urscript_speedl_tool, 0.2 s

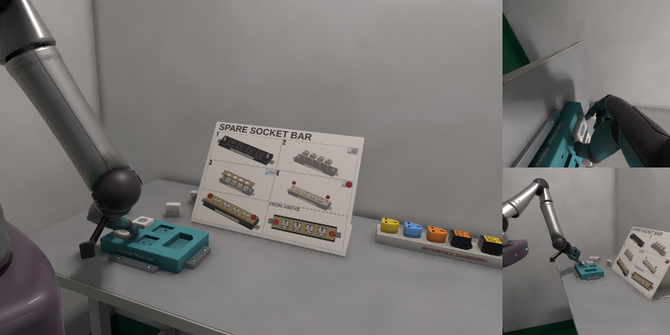R -274 360 693, 25 72 65, -94 0 35, 28, tips 15 17 124, 15 77 126, 6 44 69, -10 42 62, -22 40 56. Base. Camera 412, 1 28 96, 100 -5 0

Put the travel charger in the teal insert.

speedl(in_tool([-0.092, 0.012, -0.082, 0.05, 0.03, 0.04]), a=5)
rq_move(179)
set_thumb([0.000, 0.000, 0.000])
set_index([0.000, 0.000, 0.000])
set_middle([0.000, -0.001, 0.009])
set_ring([0.000, -0.002, 0.006])
set_little([-0.001, 0.002, 0.005])
set_base([0.000, 0.000, 0.00])
